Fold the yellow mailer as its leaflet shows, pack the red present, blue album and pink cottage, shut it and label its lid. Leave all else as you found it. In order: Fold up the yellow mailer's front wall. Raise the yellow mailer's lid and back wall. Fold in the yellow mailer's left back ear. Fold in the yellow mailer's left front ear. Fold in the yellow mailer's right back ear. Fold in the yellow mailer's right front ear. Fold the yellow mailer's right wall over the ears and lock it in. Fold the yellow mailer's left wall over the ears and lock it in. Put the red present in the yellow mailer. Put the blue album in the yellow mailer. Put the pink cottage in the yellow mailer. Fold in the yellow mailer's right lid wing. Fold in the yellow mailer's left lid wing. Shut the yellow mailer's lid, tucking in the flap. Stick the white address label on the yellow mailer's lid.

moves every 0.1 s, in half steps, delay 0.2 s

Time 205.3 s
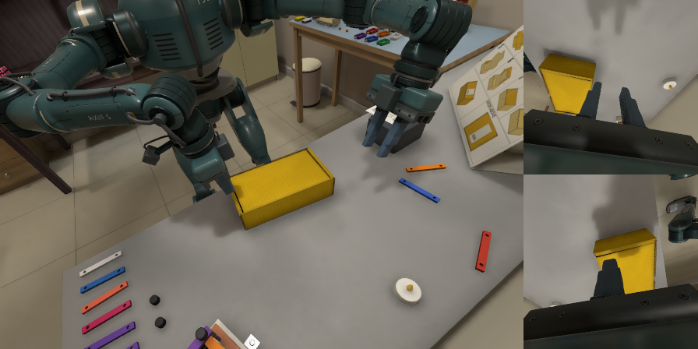C546 R470594332516598507466499594000e388542345 L547587347469593479541493409030e559546433

L556492589493494492500e533492601
L553494592492494491500e525492608
L550494594492494491500e517492610
L546494595489494491500
L540496598488494489500
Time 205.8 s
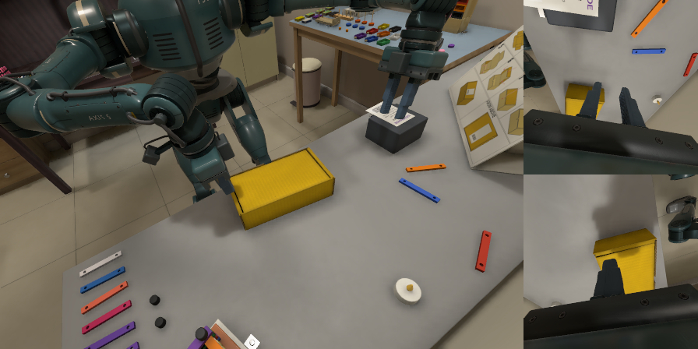C546 R470594332516598507466499594000e388542345 L562585372479593471545482412030e567544463

L534496600485492486500
L526498600483492483500
L510504597476492479500
L495514589469494474500
L485536568458496470500e423480634
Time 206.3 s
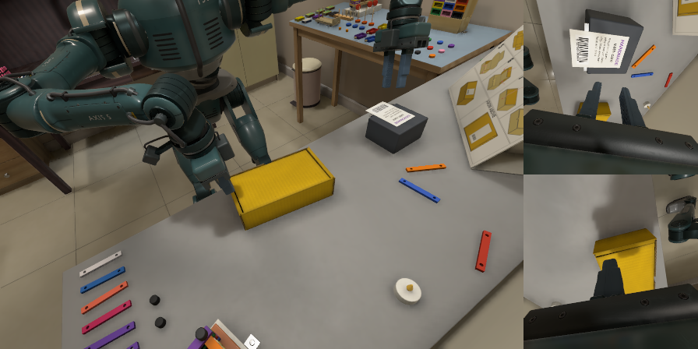C546 R470594332516598507466499594000e388542345 L570585399496589454547461421030e561540499

L481556545450500470500e423496607
L481556530452500473500e440500571
L483546523461500476500e456514549
L483532514471502485500e469530532
L490518506486504493500
